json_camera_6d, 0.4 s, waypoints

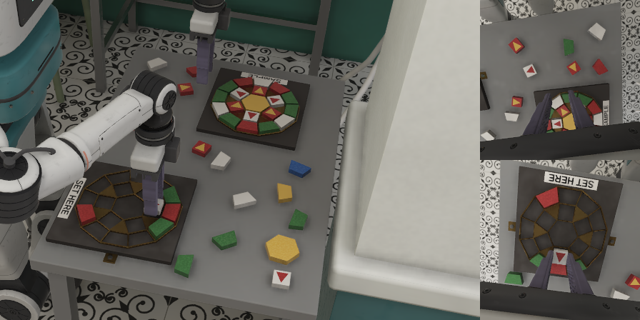R -162 78 1382, -8 73 68, 17 -66 73, 30. L -77 -191 1595, -8 73 68, 17 -66 73, 37. Base. Camera 1896, 8 -73 -68
{"right": {"position": [-0.162, 0.078, 1.382], "rotation": [-0.982, -0.174, 0.076, 0.174, -0.660, 0.731], "gripper": 0.030}, "left": {"position": [-0.077, -0.191, 1.595], "rotation": [-0.982, -0.175, 0.077, 0.175, -0.659, 0.732], "gripper": 0.037}, "base": [0.000, 0.000, 0.000]}

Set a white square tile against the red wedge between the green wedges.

{"right": {"position": [-0.163, 0.087, 1.391], "rotation": [-0.982, -0.172, 0.077, 0.173, -0.661, 0.730], "gripper": 0.045}, "left": {"position": [-0.077, -0.191, 1.595], "rotation": [-0.982, -0.175, 0.077, 0.175, -0.659, 0.732], "gripper": 0.037}, "base": [0.000, 0.000, 0.000]}
